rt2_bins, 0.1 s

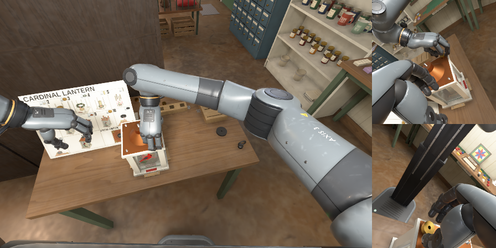R 448 108 1075, 0 0 -100, -100 2 0, 30, tips 17 23 123, 26 70 125, 6 70 124, -13 40 66. L 385 331 1167, -1 1 -100, -50 87 1, 45, tips 17 -16 123, 26 -77 125, 6 -77 125, -13 -40 66. Base. Head 1 53. Camera 124 3 1600, 60 1 -80, 2 -100 0

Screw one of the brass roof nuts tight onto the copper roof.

0 128 128 128 128 128 128 174 128 128 128 128 128 128 128 128 128 128 128 128 128 128 128 128 128 128 137 128 128 128 128 128 128 128 128 128 128 128 128 128 128 128 128 128
